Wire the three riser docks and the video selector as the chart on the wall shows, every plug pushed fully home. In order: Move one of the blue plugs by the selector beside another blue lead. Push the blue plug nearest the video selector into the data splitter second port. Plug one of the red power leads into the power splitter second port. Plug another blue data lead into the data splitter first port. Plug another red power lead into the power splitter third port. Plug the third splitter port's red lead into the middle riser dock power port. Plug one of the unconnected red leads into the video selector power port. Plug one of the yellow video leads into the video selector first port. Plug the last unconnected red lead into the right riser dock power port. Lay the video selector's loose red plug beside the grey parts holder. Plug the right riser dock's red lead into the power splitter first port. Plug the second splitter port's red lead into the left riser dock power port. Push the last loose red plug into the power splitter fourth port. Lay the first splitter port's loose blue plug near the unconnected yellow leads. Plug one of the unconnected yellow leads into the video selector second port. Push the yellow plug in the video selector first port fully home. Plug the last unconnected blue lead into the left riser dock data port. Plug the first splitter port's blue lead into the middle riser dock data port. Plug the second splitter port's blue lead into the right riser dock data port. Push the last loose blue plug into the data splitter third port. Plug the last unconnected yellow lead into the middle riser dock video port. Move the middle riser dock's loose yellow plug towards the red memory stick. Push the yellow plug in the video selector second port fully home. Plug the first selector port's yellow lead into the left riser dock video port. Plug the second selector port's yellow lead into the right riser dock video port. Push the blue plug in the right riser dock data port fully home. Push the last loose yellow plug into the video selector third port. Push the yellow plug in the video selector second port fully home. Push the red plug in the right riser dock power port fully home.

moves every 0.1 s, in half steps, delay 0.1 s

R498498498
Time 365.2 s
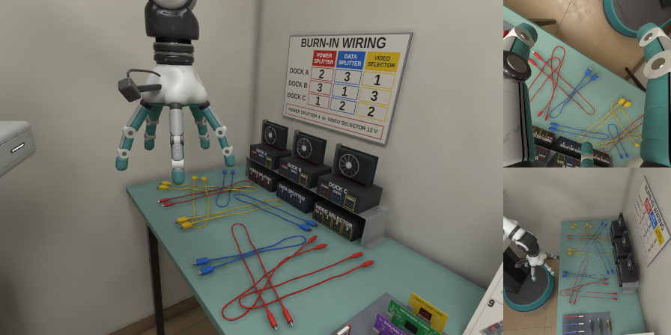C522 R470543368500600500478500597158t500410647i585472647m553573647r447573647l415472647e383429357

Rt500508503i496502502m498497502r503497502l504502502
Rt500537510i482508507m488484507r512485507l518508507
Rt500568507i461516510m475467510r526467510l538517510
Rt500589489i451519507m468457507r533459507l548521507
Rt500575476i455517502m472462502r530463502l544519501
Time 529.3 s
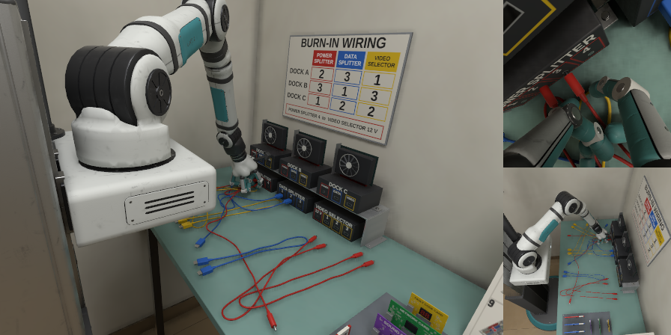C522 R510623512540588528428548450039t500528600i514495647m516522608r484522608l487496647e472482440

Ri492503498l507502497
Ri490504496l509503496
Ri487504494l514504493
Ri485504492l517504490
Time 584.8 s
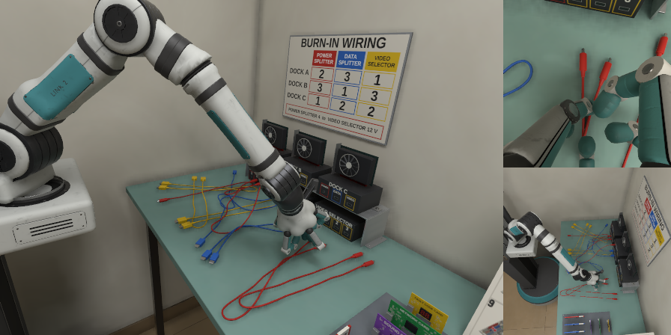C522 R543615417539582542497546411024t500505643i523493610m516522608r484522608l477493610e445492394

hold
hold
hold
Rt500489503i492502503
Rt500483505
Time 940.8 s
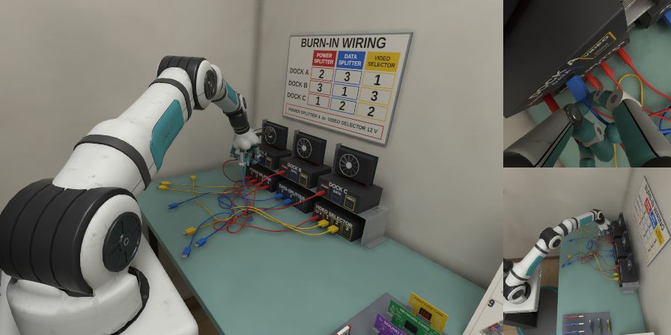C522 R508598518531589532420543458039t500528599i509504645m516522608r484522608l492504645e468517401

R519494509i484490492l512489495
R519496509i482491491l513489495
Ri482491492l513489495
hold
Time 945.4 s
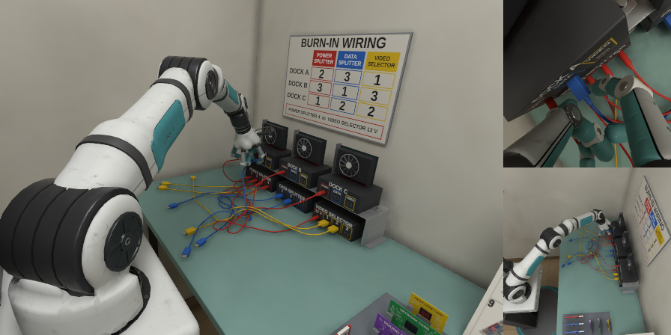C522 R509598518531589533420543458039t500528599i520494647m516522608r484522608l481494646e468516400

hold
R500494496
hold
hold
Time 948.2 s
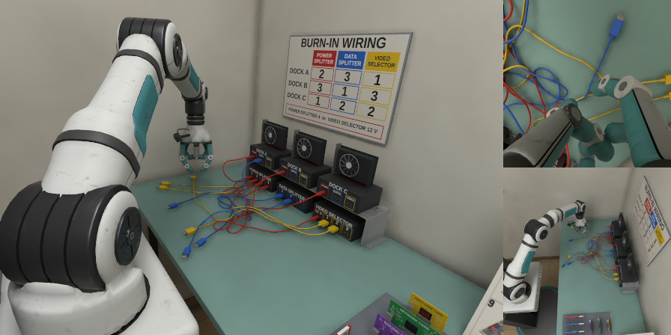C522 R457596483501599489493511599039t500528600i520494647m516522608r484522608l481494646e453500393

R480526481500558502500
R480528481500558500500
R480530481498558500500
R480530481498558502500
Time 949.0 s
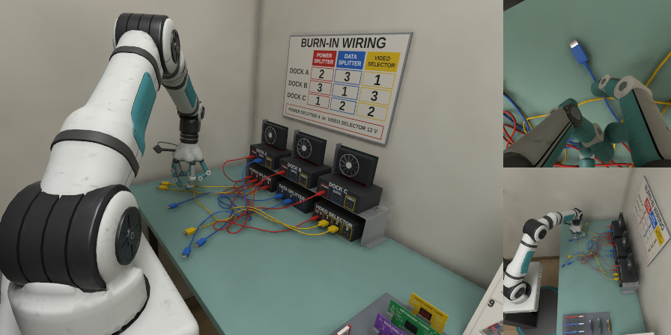C522 R449610476491599490570513570039t500528600i520494647m516522608r484522608l481494646e453499392

R491510491500524502500
R495504492500512500500
R498500496
hold
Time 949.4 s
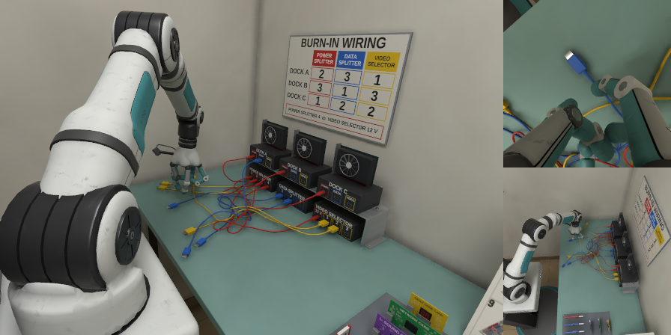C522 R447611475489599491577514562039t500528599i520494647m516522608r484522608l481494646e452499392

hold
R491514493493494509500
R483532489485490517500
R481540487482488522500
R483536487483488519500
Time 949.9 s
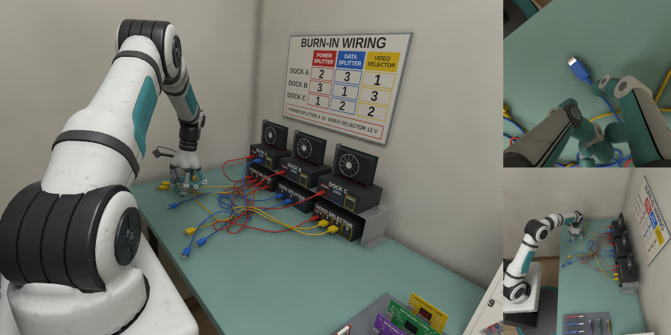C522 R445616474482597483573525564039t500528599i520494647m516522608r484522608l481494646e454506397

R489532491491492513500
R496528494496498504500
R500518498
R500510498
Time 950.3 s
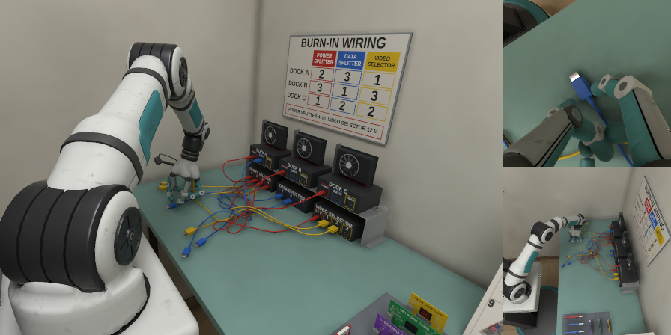C522 R443623473476594476568535565039t500528600i520494647m516522608r484522608l481494646e454512400

hold
hold
R500498498
hold
hold
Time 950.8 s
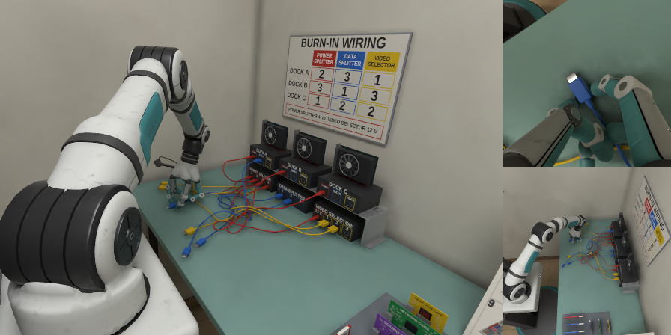C522 R443624473476594476568534565039t500528599i520494647m516522608r484522608l481494646e454512400

hold
Ri488503497l512504497
Ri483505491l516505492
Ri483505490l517505491
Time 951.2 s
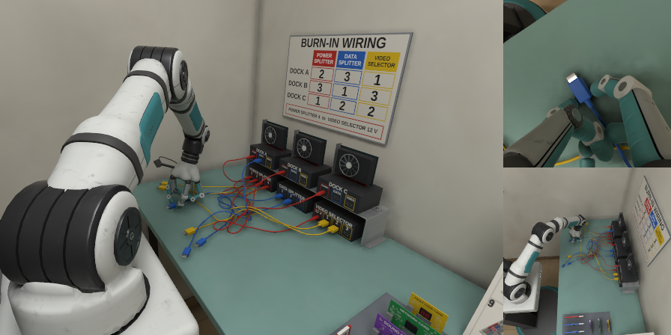C522 R443624473476594476568534565039t500528600i515495646m516522608r484522608l485496646e454512400

Ri482505488l518504488
Ri481503488
Ri481501488
hold
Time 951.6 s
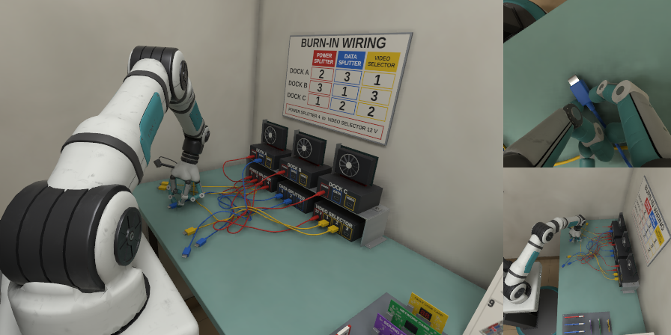C522 R443624473476594476568534565039t500528599i514498644m516522608r484522608l486499644e454512400

hold
Rl518501489
hold
hold
R500488498
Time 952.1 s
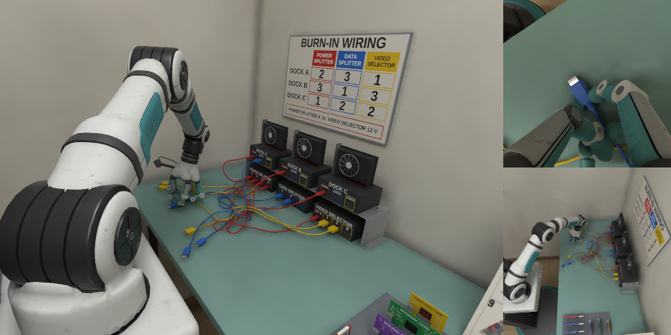C522 R443624473476594476568534565039t500528600i514498644m516522608r484522608l486499644e454512400

R500476498
R500462496
R500454496
R500468496
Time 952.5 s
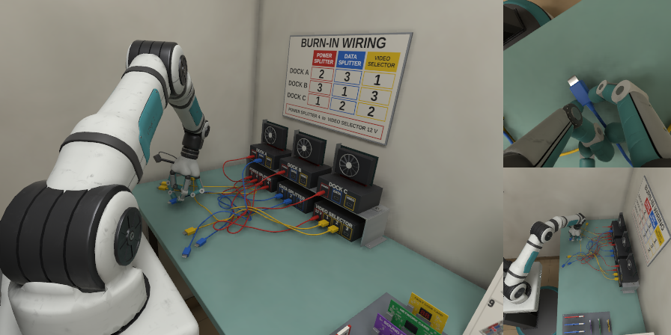C522 R443617473476594476568534565039t500528599i513498644m516522608r484522608l486499644e454508398

R500488498
hold
hold
hold
R503474492500494500500
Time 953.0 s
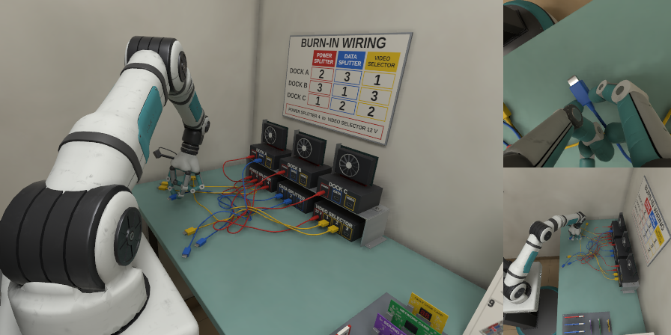C522 R443616473476594476568534565039t500528600i513498644m516522608r484522608l486499644e454508398

R509452481500486500500
R521460462500470502500
R532480447498452502500
R537492441496444500500
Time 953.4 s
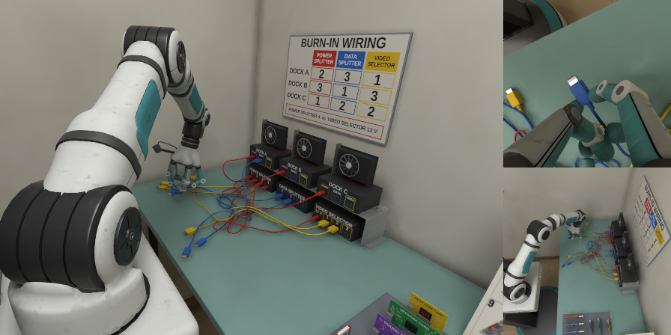C522 R446609467479594472555535576039t500528599i513498644m516522608r484522608l486499644e455502394

R540494443496444500500
R542494445496444500500
R544492448496444500500
R549488454496444500500
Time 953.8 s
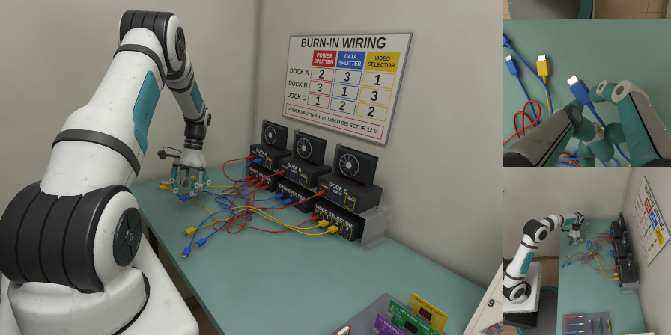C522 R456608455492593464518537591039t500528600i513498644m516522608r484522608l486499644e455496390

R553486458498444498500
R553484458498444498500
R555482460496444498500
R555482462496444498500
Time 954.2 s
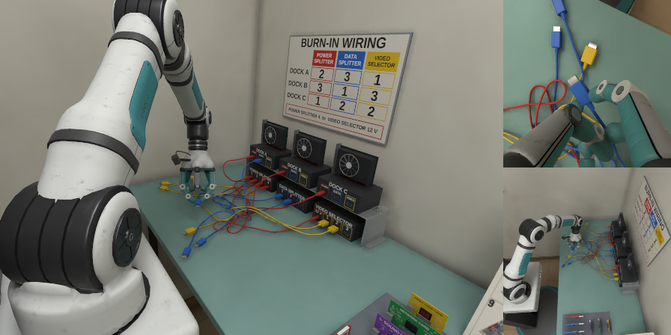C522 R468606446508592462479539590039t500528599i513498644m516522608r484522608l486499644e456490384

R557482463498444498500
R558482467498444496500
R558484469498444496500
R560486471498444496500
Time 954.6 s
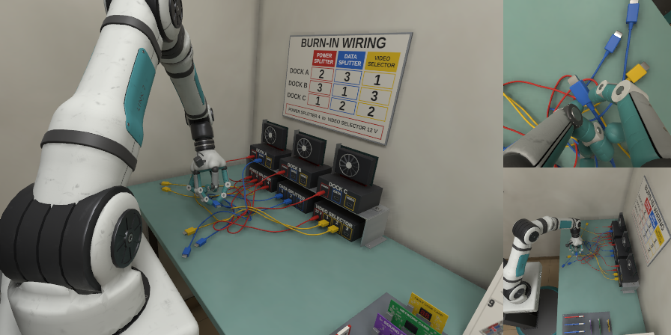C522 R481602439525591467444541572039t500528600i513498644m516522608r484522608l486499644e457483376

R562486473498444496500
R562486477498444496500
R563486479498444496500
R563486483500444496500
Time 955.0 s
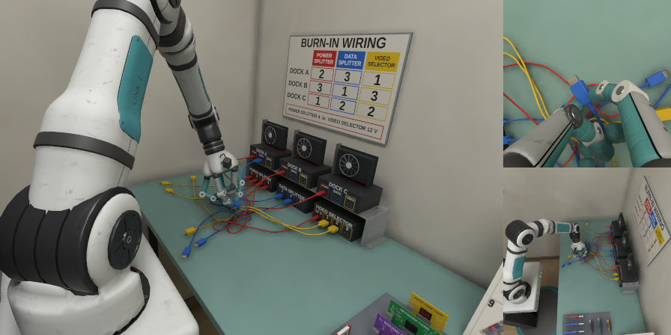C522 R495600434538590480420543541039t500528599i513498644m516522608r484522608l486499644e459477368

R563488489500444496500
R560488495500444496500
R558488503500446496500
R557490514502446496500
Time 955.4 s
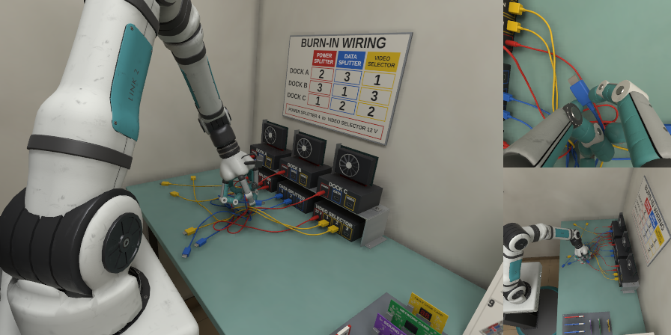C522 R509597433545589497411545504039t500528600i513498644m516522608r484522608l486499644e462474360

R552492522502448496500
R531494514502468498500
hold
R500496498500498500500
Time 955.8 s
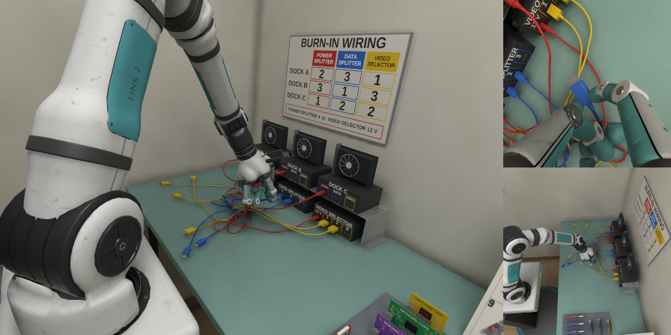C522 R518596437545588511414547478039t500528600i513498644m516522608r484522608l486499644e464473358

hold
R500498498
hold
hold
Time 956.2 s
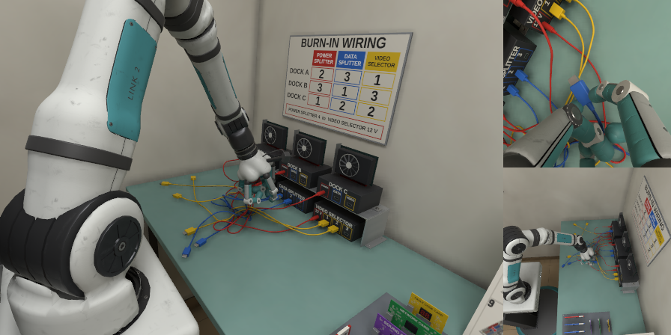C522 R518596437545589511414547478039t500528600i513498644m516522608r484522608l486499644e464473358

R522498522502476498500
R544502551502454498500
R554514572502454498500
R553528584502464498500
